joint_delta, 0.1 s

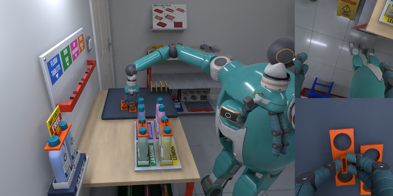R joints 77 88 -80 84 100 -72 25, 468 -494 29, 0 0 -100, 98 -21 0, 3, tips 0 -10 144, 12 10 146, -12 11 145. L joints 14 134 31 123 -37 88 -42, 270 255 316, 0 0 -100, 0 -100 0, 126, tips 0 75 145, 12 -74 147, -12 -74 147. Torso joints 469. Base. Camera 714 594 676, -27 -84 -47, -95 30 0

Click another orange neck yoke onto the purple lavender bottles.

R504503503502501494500497t500519490i500484492m500485493 B500500500
